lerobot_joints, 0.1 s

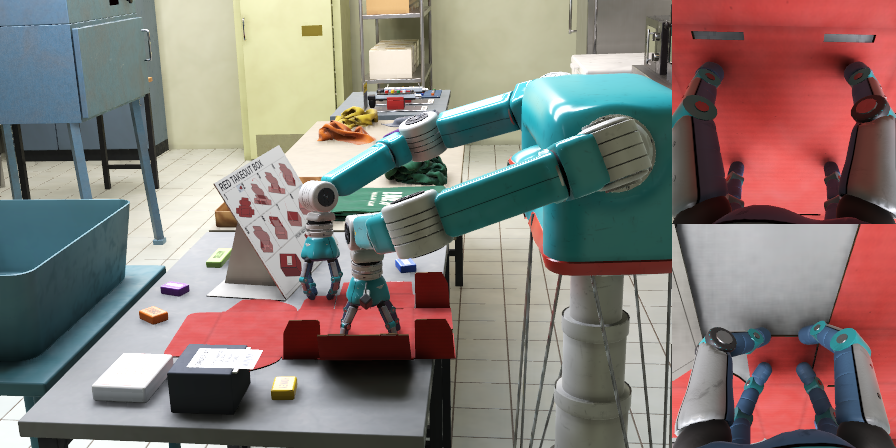R joints 67 37 -78 61 91 -65 -101, 550 -206 15, 0 18 -98, -71 69 12, 39, tips 0 -25 123, 27 0 123, 0 27 123, -26 0 123. L joints 71 19 -85 79 75 -74 -59, 434 33 12, 0 0 -100, 70 72 0, 126, tips 0 72 123, 72 0 123, 0 -73 123, -73 0 123. Torso joints 484. Base. Camera 333 1661 714, 9 -96 -28, -100 -8 -4
{"right_j1.pos": 66.6, "right_j2.pos": 36.8, "right_j3.pos": -78.3, "right_j4.pos": 61.3, "right_j5.pos": 91.1, "right_j6.pos": -65.1, "right_j7.pos": -100.6, "right_grip.pos": 31, "right_thumb_x.pos": 0.0, "right_thumb_y.pos": -25.4, "right_thumb_z.pos": 122.7, "right_index_x.pos": 26.7, "right_index_y.pos": 0.0, "right_index_z.pos": 122.8, "right_middle_x.pos": 0.0, "right_middle_y.pos": 26.7, "right_middle_z.pos": 123.3, "right_ring_x.pos": -26.5, "right_ring_y.pos": 0.0, "right_ring_z.pos": 123.1, "left_j1.pos": 71.4, "left_j2.pos": 19.2, "left_j3.pos": -84.7, "left_j4.pos": 78.6, "left_j5.pos": 74.6, "left_j6.pos": -74.0, "left_j7.pos": -59.0, "left_grip.pos": 100, "left_thumb_x.pos": 0.0, "left_thumb_y.pos": 72.3, "left_thumb_z.pos": 122.8, "left_index_x.pos": 72.3, "left_index_y.pos": 0.0, "left_index_z.pos": 122.9, "left_middle_x.pos": 0.0, "left_middle_y.pos": -73.0, "left_middle_z.pos": 123.1, "left_ring_x.pos": -73.0, "left_ring_y.pos": 0.0, "left_ring_z.pos": 123.0, "t1.pos": 484.3, "forward.pos": 0.0, "left.pos": 0.0, "turn_left.pos": 0.0}

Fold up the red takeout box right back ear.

{"right_j1.pos": 66.3, "right_j2.pos": 34.6, "right_j3.pos": -78.4, "right_j4.pos": 59.3, "right_j5.pos": 91.1, "right_j6.pos": -64.6, "right_j7.pos": -100.7, "right_grip.pos": 32, "right_thumb_x.pos": 0.0, "right_thumb_y.pos": -27.6, "right_thumb_z.pos": 123.2, "right_index_x.pos": 26.2, "right_index_y.pos": 0.0, "right_index_z.pos": 123.4, "right_middle_x.pos": 0.0, "right_middle_y.pos": 27.0, "right_middle_z.pos": 123.4, "right_ring_x.pos": -26.2, "right_ring_y.pos": 0.0, "right_ring_z.pos": 123.1, "left_j1.pos": 70.4, "left_j2.pos": 18.5, "left_j3.pos": -85.3, "left_j4.pos": 77.2, "left_j5.pos": 73.9, "left_j6.pos": -72.9, "left_j7.pos": -58.8, "left_grip.pos": 93, "left_thumb_x.pos": 0.0, "left_thumb_y.pos": 64.4, "left_thumb_z.pos": 125.7, "left_index_x.pos": 60.8, "left_index_y.pos": 0.0, "left_index_z.pos": 127.4, "left_middle_x.pos": 0.0, "left_middle_y.pos": -64.0, "left_middle_z.pos": 126.1, "left_ring_x.pos": -70.1, "left_ring_y.pos": 0.0, "left_ring_z.pos": 124.1, "t1.pos": 483.3, "forward.pos": -0.2, "left.pos": 0.0, "turn_left.pos": 0.0}
